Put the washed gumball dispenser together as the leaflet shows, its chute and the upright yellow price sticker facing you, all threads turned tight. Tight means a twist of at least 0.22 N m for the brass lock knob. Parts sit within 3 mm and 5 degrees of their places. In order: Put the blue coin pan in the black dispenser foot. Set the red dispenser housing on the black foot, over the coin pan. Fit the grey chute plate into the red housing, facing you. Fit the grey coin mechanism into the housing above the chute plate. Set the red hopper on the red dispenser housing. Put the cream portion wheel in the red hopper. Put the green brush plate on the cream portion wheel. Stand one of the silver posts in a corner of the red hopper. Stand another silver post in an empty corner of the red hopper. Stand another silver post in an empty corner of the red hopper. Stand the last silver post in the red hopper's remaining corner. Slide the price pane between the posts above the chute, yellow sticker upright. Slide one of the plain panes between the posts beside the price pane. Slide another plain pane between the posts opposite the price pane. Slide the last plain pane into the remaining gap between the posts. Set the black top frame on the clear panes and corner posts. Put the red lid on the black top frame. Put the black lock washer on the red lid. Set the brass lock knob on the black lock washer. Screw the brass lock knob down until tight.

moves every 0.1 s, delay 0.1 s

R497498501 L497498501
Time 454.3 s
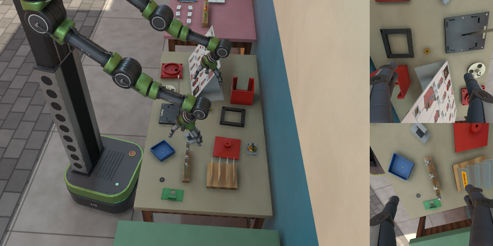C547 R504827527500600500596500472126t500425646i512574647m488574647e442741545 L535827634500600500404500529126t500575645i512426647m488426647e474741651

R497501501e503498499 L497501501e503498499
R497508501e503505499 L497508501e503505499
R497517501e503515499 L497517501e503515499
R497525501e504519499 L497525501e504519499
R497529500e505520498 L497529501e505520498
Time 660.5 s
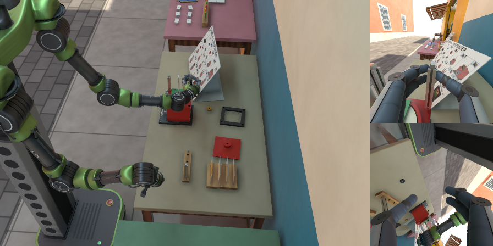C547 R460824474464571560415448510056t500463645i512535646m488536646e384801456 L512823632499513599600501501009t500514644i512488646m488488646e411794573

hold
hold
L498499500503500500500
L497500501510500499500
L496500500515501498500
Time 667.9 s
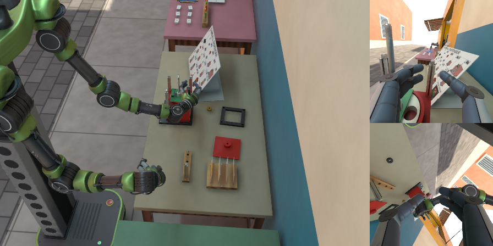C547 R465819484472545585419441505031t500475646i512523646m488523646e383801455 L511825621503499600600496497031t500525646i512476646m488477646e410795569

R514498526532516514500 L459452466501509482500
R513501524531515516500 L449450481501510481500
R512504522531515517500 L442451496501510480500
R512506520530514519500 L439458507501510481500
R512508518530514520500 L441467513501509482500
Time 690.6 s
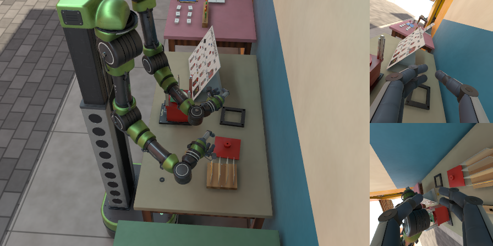C547 R532804502552544573482589459031t500475646i512523646m488523646e441775515 L548809587528528592590460485014t500516646i512485646m488485646e467775606

R492478432521520520500 L491530435468503515500
R490478438519518517500 L491530436468504515500
R489479447517516514500 L490530437468504515500
R490480458514513510500 L490531438467504515500
R491482470511510508500 L490532438467504515500
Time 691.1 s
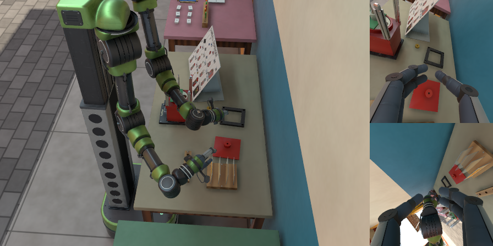C547 R529796477560539570453588491031t500475646i512523646m488523646e446776511 L544823560523568570596474494014t500516646i512485646m488485646e471772596

R494486481508508505500 L489532439467504515500
R496489490505505504500 L489533439467504515500
R497493495503503502500 L489534440468504514500
R498495499 L490534442470503514500
R499497500501501500500 L491532447473503512500
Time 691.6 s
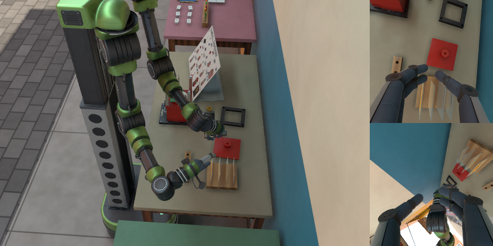C547 R528791470563536568447585504031t500475646i512523646m488523646e447776510 L540837535509594534600492496014t500516646i512485646m488485646e474770591

R499498501 L493529454476502510500
L494526464480502508500
L496522475484502507500
L497517485489501505500
L498512492492501503500
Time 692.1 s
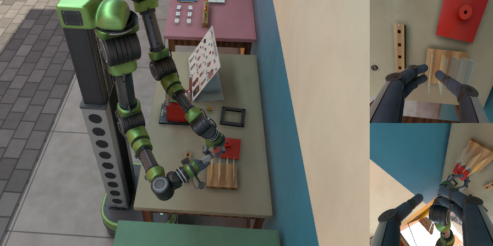C547 R528791470564536568447585505031t500475646i512523646m488523646e447776511 L537848518497600506600504494014t500516646i512485646m488485646e477768587

L499507497
L499504499
hold
hold
hold
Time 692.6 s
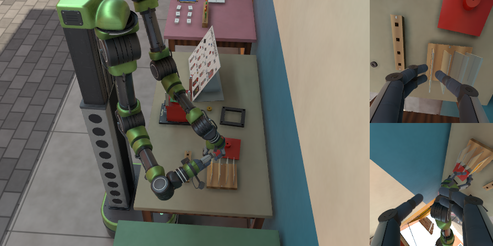C547 R528791470564536568447585505031t500475646i512523646m488523646e447776511 L537850516495600501600505493014t500516646i512485646m488485646e478768587

hold
hold
hold
R499499502 L499499503
hold
hold
R499499502 L500499501
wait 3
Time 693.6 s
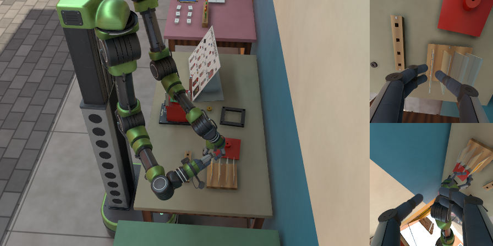C547 R528791470564536568447585504031t500475646i512523646m488523646e446776511 L537850517495600501600505493014t500516646i512485646m488485646e478768587

L499505501
L499511501
L499518501
L499522501
L499520501
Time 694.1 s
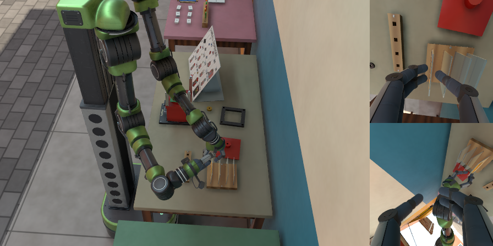C547 R528791470564536568447585504031t500475646i512523646m488523646e446776511 L537854517495600501600505493014t500516646i512485646m488485646e478768586

L499514501499500500500
hold
hold
hold
hold
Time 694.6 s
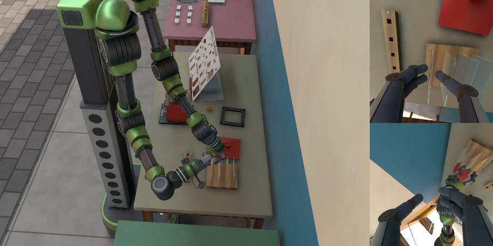C547 R528791470564536568447585504031t500475646i512523646m488523646e446776511 L537859516495600500600505493014t500516646i512485646m488485646e480766584

hold
Lt500495500i500504500m500503500
Li500505500m500504500
Lt500494500m500504500
Lt500494500i500505500m500504500
Lt500494500i500505500m500504500
